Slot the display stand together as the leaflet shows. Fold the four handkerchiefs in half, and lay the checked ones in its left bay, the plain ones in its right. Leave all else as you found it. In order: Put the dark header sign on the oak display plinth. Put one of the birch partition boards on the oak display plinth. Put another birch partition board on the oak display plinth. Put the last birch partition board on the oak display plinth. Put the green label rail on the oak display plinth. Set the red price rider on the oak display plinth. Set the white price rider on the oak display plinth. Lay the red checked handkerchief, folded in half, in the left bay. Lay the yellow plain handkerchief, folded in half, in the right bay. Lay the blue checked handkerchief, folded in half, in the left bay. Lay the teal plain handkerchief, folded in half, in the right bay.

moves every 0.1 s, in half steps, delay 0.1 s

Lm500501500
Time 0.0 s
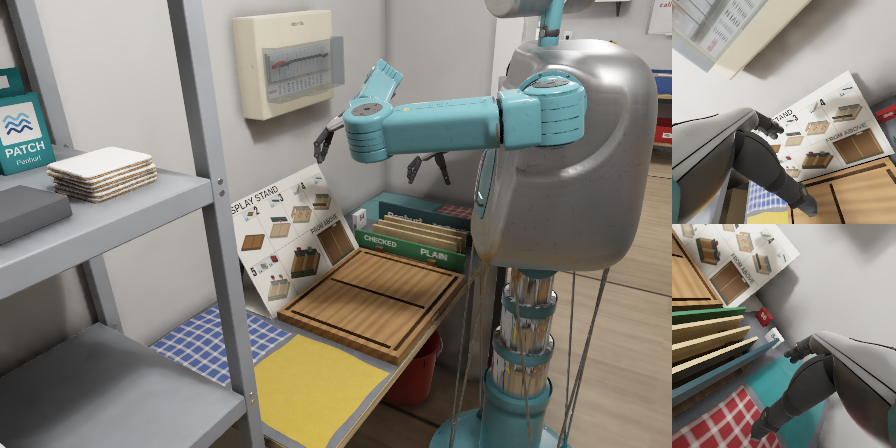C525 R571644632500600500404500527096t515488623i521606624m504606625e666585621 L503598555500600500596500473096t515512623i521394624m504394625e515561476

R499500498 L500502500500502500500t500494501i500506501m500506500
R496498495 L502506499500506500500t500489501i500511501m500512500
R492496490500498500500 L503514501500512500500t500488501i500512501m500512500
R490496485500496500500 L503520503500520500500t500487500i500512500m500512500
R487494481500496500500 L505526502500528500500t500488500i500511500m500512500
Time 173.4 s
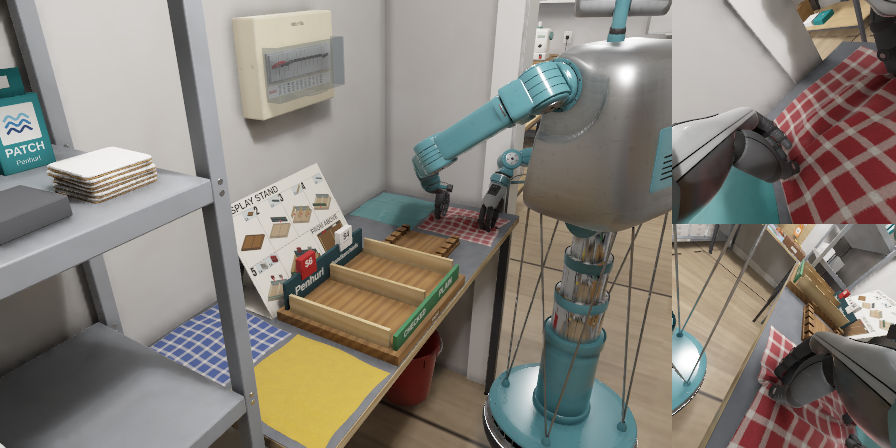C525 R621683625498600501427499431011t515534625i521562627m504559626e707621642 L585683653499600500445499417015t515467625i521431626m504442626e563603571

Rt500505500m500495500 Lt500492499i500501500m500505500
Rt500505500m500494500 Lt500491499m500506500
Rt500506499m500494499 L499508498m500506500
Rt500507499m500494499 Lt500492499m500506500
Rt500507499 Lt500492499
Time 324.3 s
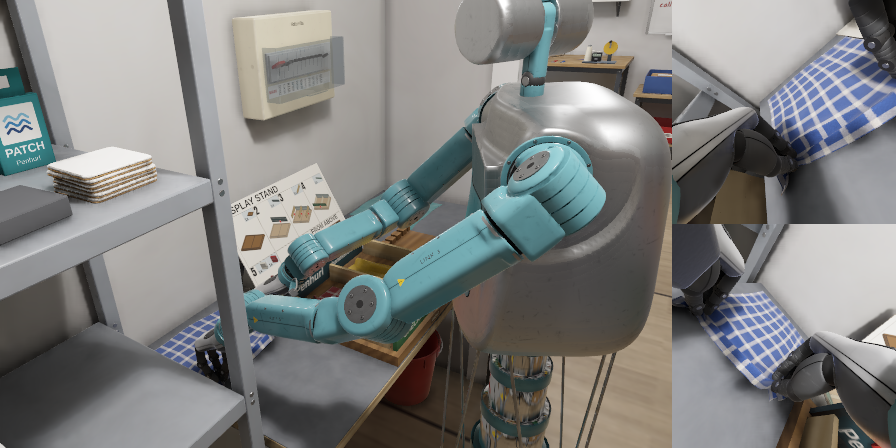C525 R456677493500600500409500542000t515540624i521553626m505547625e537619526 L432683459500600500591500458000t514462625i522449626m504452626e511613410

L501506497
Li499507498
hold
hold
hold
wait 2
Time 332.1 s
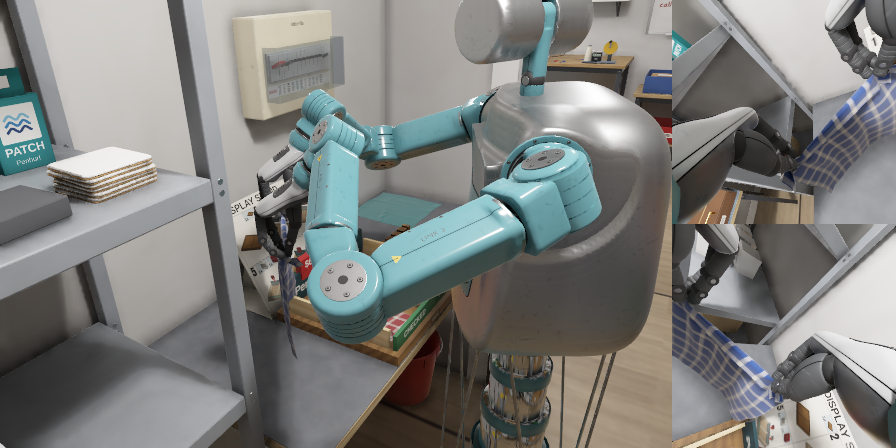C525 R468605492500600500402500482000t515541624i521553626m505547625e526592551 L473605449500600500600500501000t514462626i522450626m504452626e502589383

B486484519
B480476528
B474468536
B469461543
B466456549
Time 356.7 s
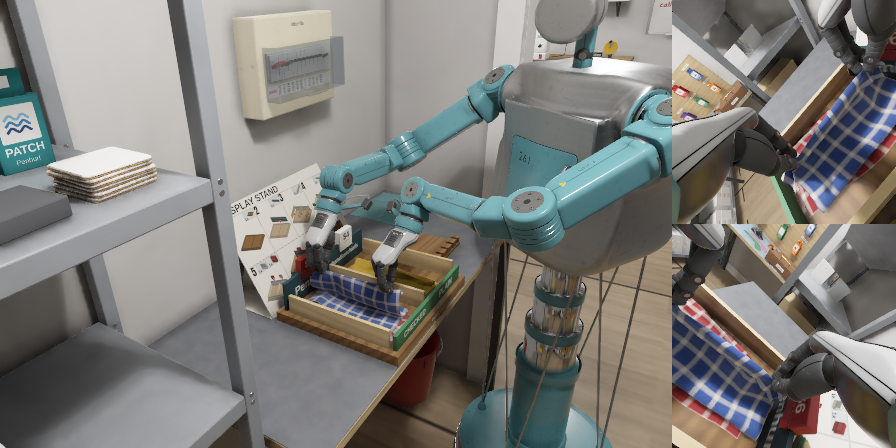C525 R487655522500600500444500417000t516541624i521553626m505547625e547608597 L524655498500600500569500572000t514461625i522449626m504452625e586599457

R511470519 L513472517
R513476523 L515474518499504498500
R515478524 L518478521499504498500
R517482528 L520484525500504500500
R517486530 L521488526500504500500
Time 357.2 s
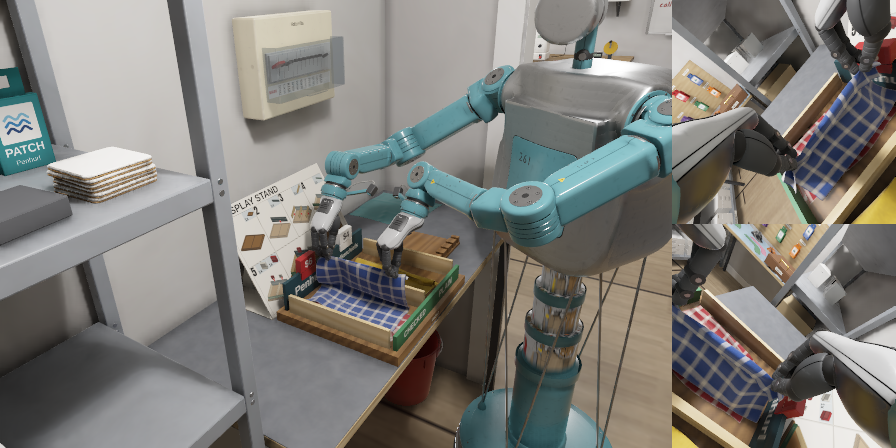C525 R491649527500600500444500417000t516541624i521553626m505547625e548606605 L528649503500600500572500569000t514461625i522449626m504452625e585597458

R517492530 L521492526499504498500
R517496530 L521496528499504498500
R517502530 L521502526
R514506527 L517508523500502500500
R512508521 L514508520
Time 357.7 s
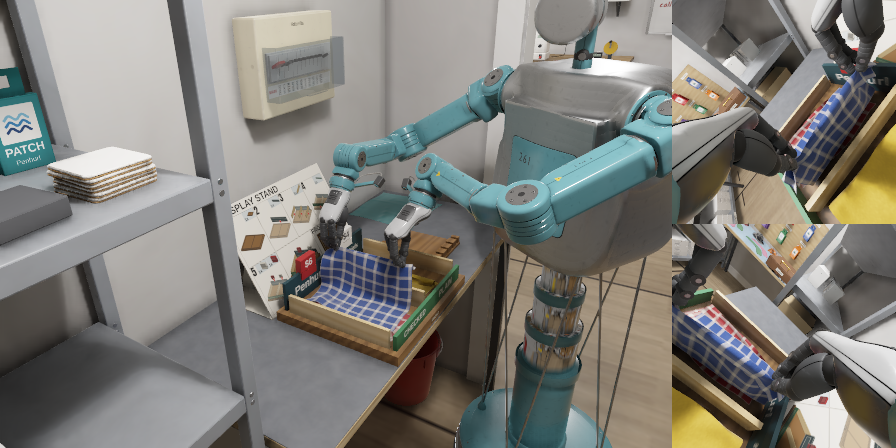C525 R496648534500600500444500417000t516541624i521553626m505547625e551606613 L533648510500600500574500567000t514461625i522449626m504452625e585599462

R508506516 L512508515500502500500
R504504511 L508506510
R501502508 L506504504
hold
L502502499
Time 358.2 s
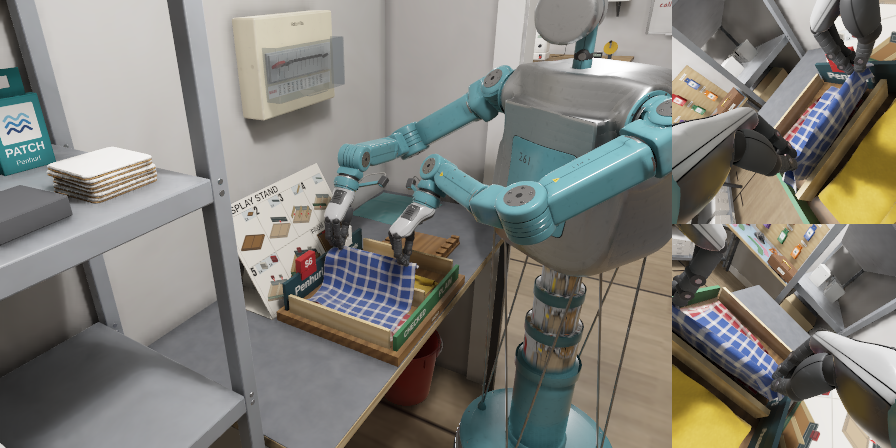C525 R498649538500600500444500417000t516541624i521553626m505547625e553606616 L535649514500600500575500567000t514461625i522449626m504452625e585600464

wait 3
R496500500 L499500496
R494500496 L497502493497500499500
R489502489 L493502488
R486504484 L490504485
R482506481 L488506479500498500500
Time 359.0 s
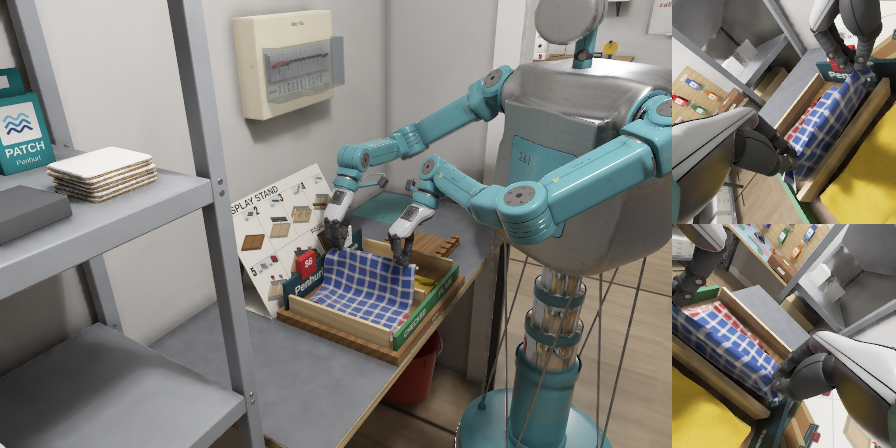C525 R497649536500600500444500417000t516541624i521553626m505547625e552607613 L534649512500600499575500567000t514461625i522449626m504452625e585599463

R482508479 L486510475e501494485
R482510479 L484512474500498500500
R482512479 L485512476500496500500
R482514479 L487516477
R482516481 L487518477499496498500
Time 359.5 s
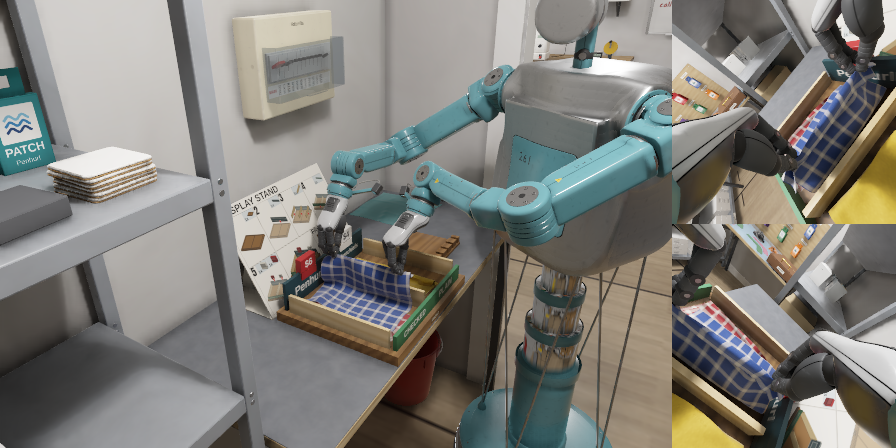C525 R493652530500600500444500417000t516541624i521553626m505547625e550608606 L530652507500600500573500569000t514461625i522449626m504452625e585599460

R485518482 L488520479499496498500
R486520484 L489522481500496500500
R486522486 L491524482498496501500
R486522486 L491524482
R487524488 L490526485500498500500
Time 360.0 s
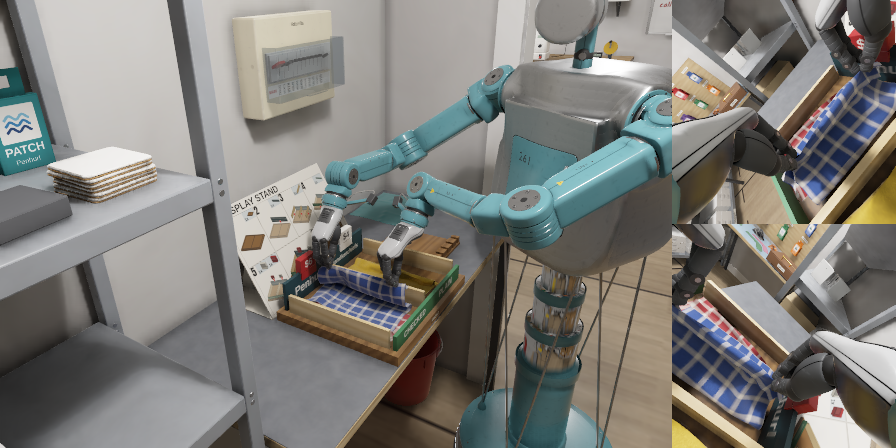C525 R490658526500600500444500417000t516541624i521553626m505547625e549609600 L527657502500600499570500571000t514461625i522449626m504452625e586601460

R488526490 L492526484
R488526490 L495528487500498500500
R490526491 L496528489
R492526495 L497528491500498500500
R494524496 L497526491500496500500
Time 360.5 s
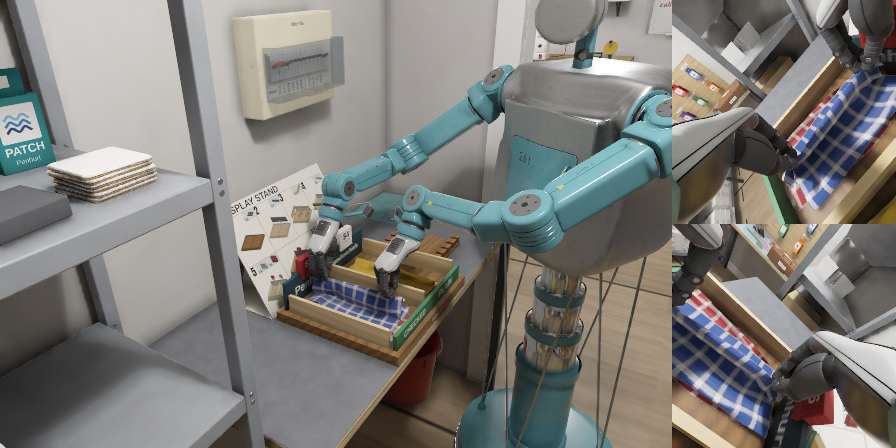C525 R487664523500600500444500417000t516541624i521553626m505547625e549611595 L525664499500600500569500572000t514461625i522449626m504452625e588603461

R495520498 L497522493
R496516500 L500518494
R496512500 L500512496
R497508499 L501508497
L501504497
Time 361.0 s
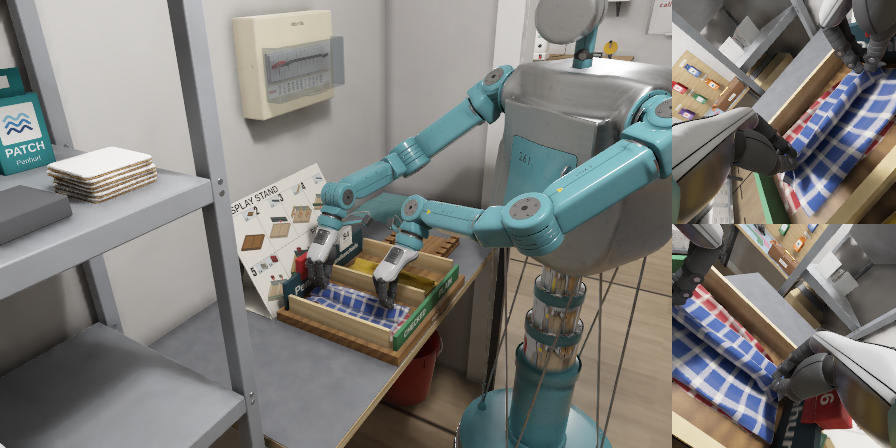C525 R487669522500600500444500417000t516541624i521553626m505547625e549612592 L524669498500600500568500573000t514461625i522449626m504452625e588605462

hold
hold
R496498501 L501500497
R496496501 L500498496500498500500
R496492500 L500494494
R495490498 L497492493e495488491
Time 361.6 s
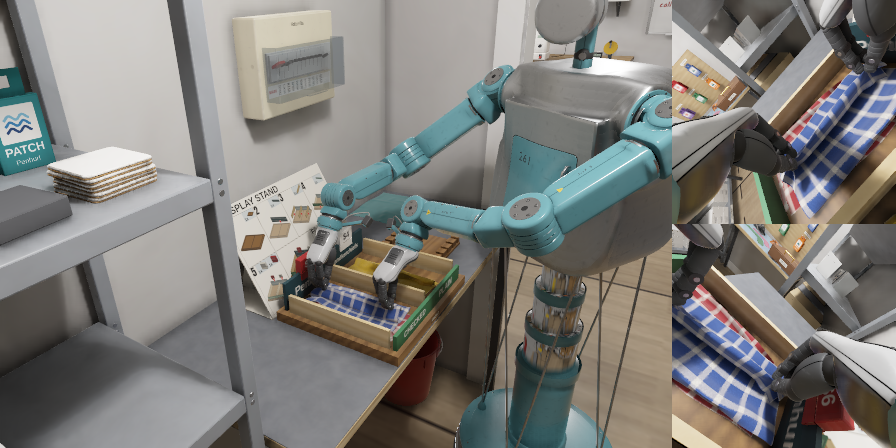C525 R487668522500600500444500417000t516541624i521553626m505547625e549612592 L524668498500600500568500574000t514461625i522449626m504452625e588605462

R492488495 L496490489
R491488493 L495490487499498498500
R490490491 L494492485
R488492492 L492494484500498500500
R489496489501498502500 L492496484500498500500
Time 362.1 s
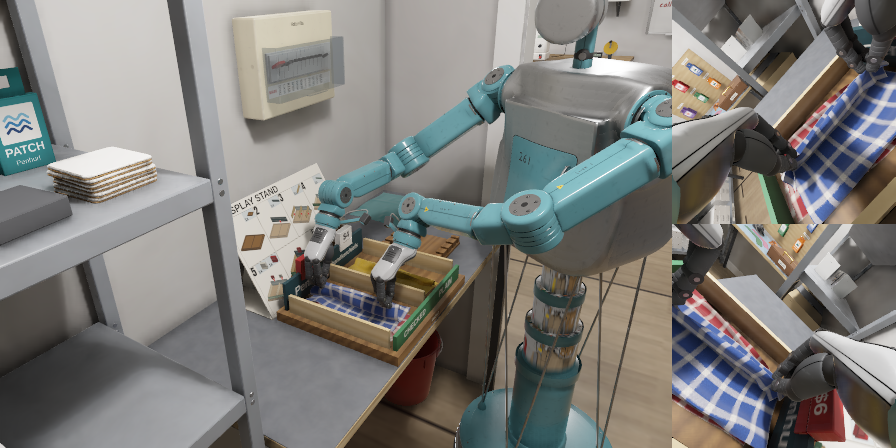C525 R485666519500600500444500417000t516541624i521553626m505547625e548610590 L523666495500600500567500574000t514461625i522449626m504452625e587602460

R490498491 L494498485
R492498495 L496500489500498500500
R492498496
hold
hold
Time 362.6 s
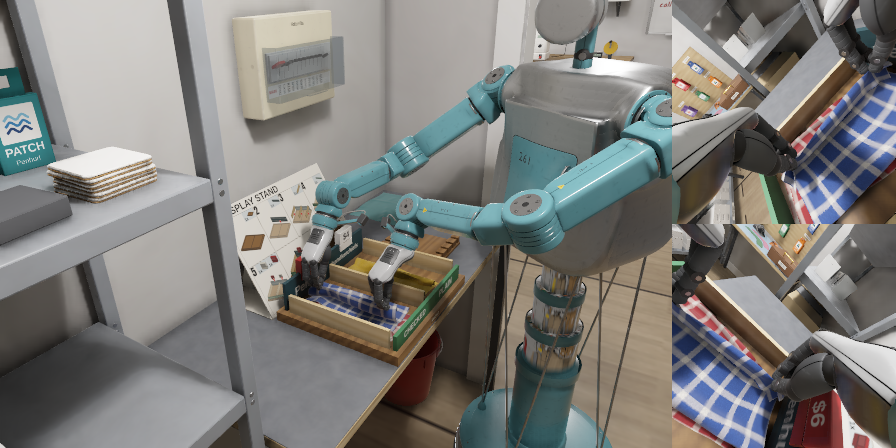C525 R484666517500600500445500416000t516541624i521553626m505547625e547609587 L521666493500600500566500575000t514461625i522449626m504452625e587602459

hold
R500500500500500500500 L500500500
hold
hold
hold
R500500500 L500500500
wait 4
Rt500504499i500497499m500502500 Lt501492497i499504498m500500499
Rt499492500i500508500m499511501 Lt501504499i500492501m500488501
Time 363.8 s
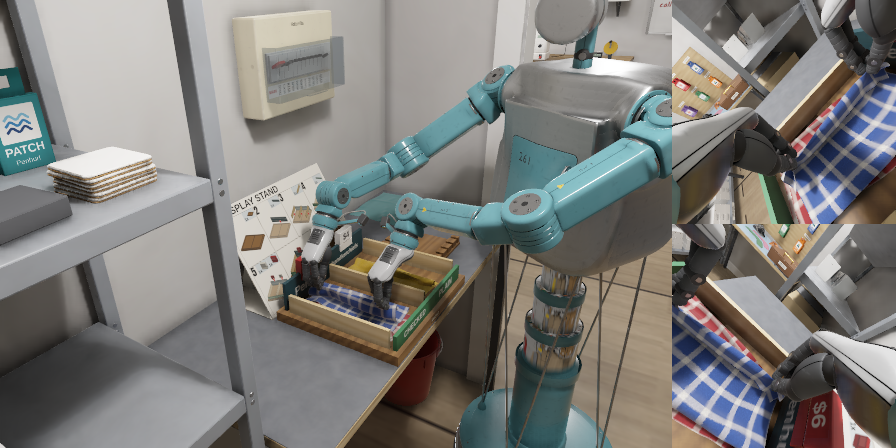C525 R484666517500600500445500416000t516541624i521553626m505547625e547610587 L521666494500600500566500575000t514461625i522449626m504452625e587602460

Rt499481501i500520500m499528503 Lt501519500i500479501m500480501
Rt499475501i500522500m500523501 Lt501523500i499477500m500477500
Rt500481500i500517500m500514499 Lt500519500m500485499
Ri500508499m500509498 Li500490499m500488499
Rm500506499
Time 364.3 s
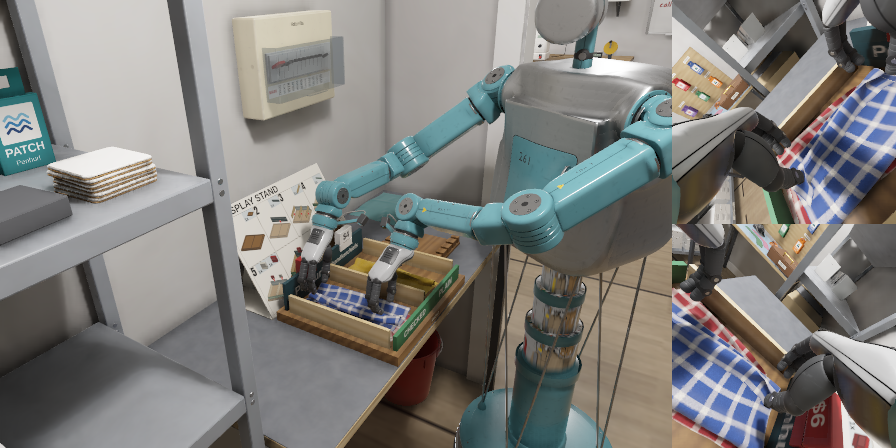C525 R484666517500600500445500416043t515517625i521576626m504573626e547610587 L521666494500600500566500575042t515483625i521425626m504427625e587602460

hold
hold
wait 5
L499500498
R498498501 L500500496
R497496503 L502498495
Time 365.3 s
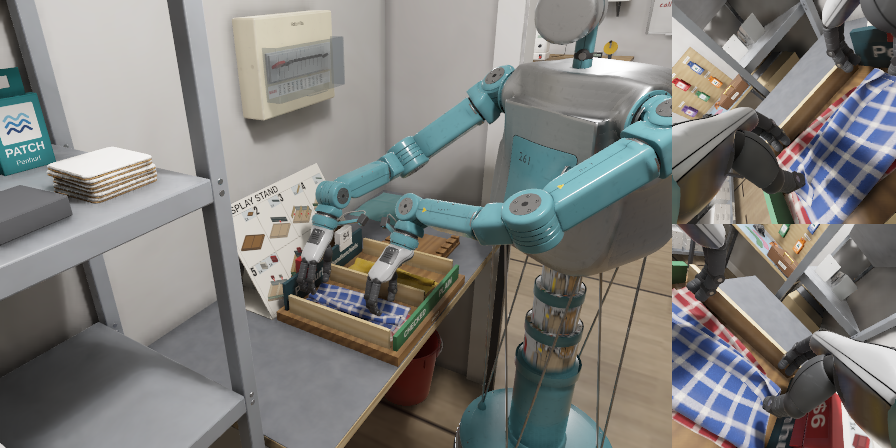C525 R484666517500600500445500416047t515516624i521577625m504578625e547609587 L521666493500600500566500575047t515484625i521423626m504422625e587602460

R499494503 L502496499
R501494502 L501494502
R501492502 L501492502
R501492502 L501490502
R501490502 L501490502
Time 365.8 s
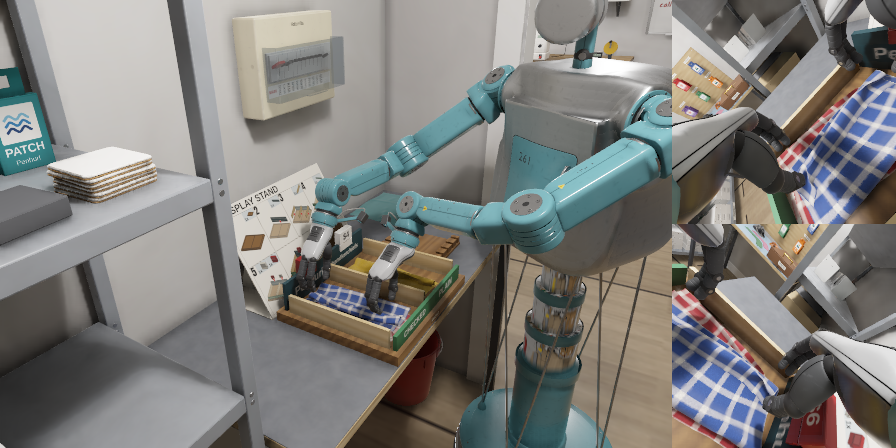C525 R484664518500600500445500416047t515516624i521577625m504578625e547609588 L522664493500600500566500575047t515484625i521423626m504422625e587601459

R501488502 L503490501
R501488504 L503488501
R501490502 L501490502
R500492500 L500492500
R500494500 L500494500
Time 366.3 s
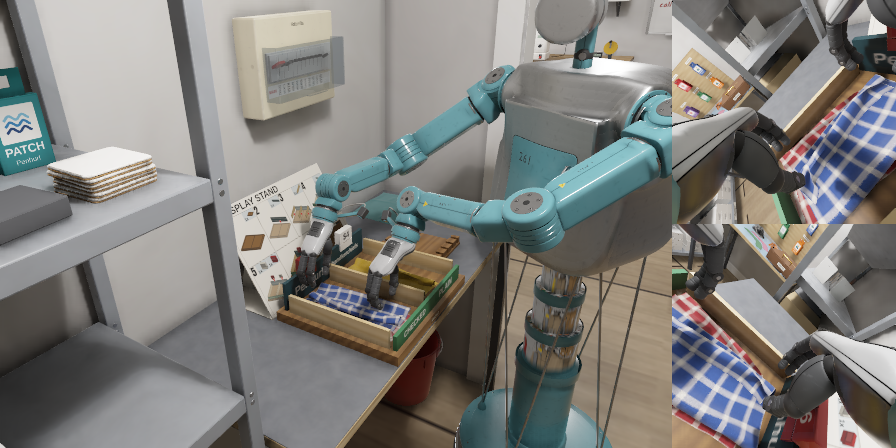C525 R484661518500600500445500416047t515516624i521577625m504578625e546608590 L522661494500600500566500575047t515484625i521423626m504422625e587601458

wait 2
R500500500
hold
R499502498t500506500i500496500m500495500 L500502500t500494500i500506500m500505500
R501504497 L498504501
R502508495500496500500t500506500i500496500m500495500 L497508503m500505500
R504514492500494500500t500504500i500496500m500496500 L495514504498498501500t500496499i500503499m500501500
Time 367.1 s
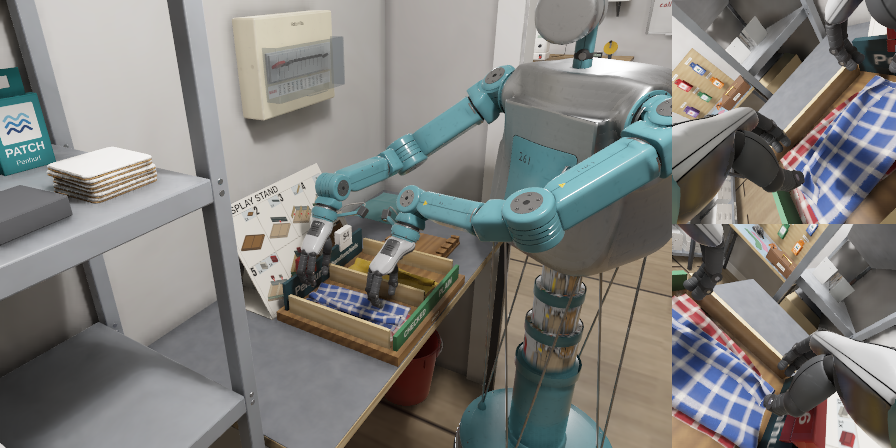C525 R484661518500600500445500416038t515521624i521574625m504573625e547609589 L522661494500600500566500575038t515479625i521428626m504426625e586601459

R505518490500492500500t500501500i500499500m500499500 L493520505t501493499i499505499m500502500
R507522489500490500500t500505499i500497500m500498500 L493524505500496500500t500499500i499500500m500501500
R507524489500490500500t499500500i500501500m500499500 L495526504t500502500i500498500
R505526492500494500500t500503500i500498500m500498500 L495526504
R504526494500496500500t500499500m500499500 L497524503t500502500
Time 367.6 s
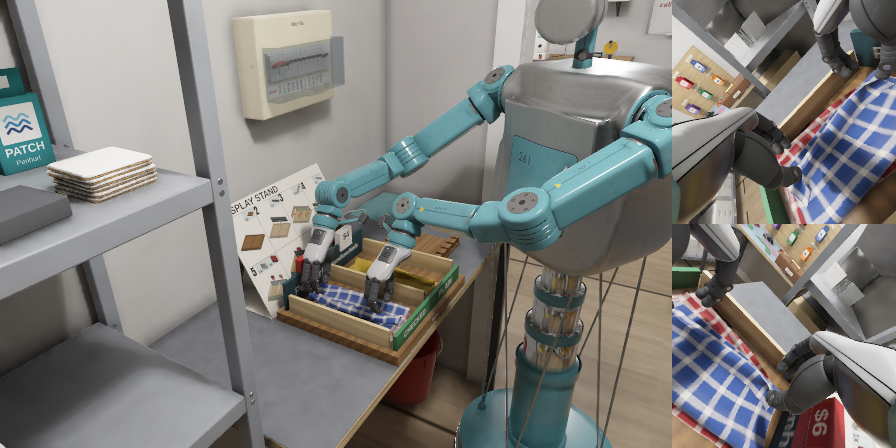C525 R485667515500600500452500412031t515525624i521571625m504570625e547610585 L520667495500600500564500577033t515477624i521429625m504428625e587603464

R503526497t500499500 L499524503
R500522500 L500520500
R498518501 L500516500
R500512500 L500512500
R500508500 L500508500
